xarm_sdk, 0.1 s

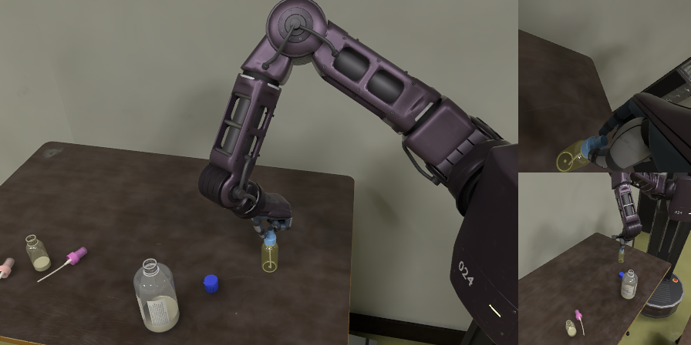R 326 -311 109, -3 -2 -100, -94 -34 4, 9, tips 12 24 105, 12 55 106, 5 36 62, -8 34 55, -18 33 50. Camera 495 290 731, -19 -77 -61, -97 24 0
arm.set_servo_cartesian([326.0, -310.7, 109.3, 177.8, -0.7, -69.9])
arm.set_gripper_position(92)
arm.move_thumb(12.3, 24.4, 104.9)
arm.move_index(12.4, 55.1, 105.8)
arm.move_middle(5.1, 36.3, 62.5)
arm.move_ring(-8.0, 33.9, 55.2)
arm.move_little(-17.8, 32.8, 49.7)

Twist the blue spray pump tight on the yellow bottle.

arm.set_servo_cartesian([325.8, -310.4, 106.8, 177.8, -0.7, -70.0])
arm.set_gripper_position(23)
arm.move_thumb(12.3, 31.4, 104.9)
arm.move_index(13.4, 48.1, 105.8)
arm.move_middle(4.7, 36.6, 62.0)
arm.move_ring(-8.1, 33.9, 55.4)
arm.move_little(-17.3, 32.9, 49.1)
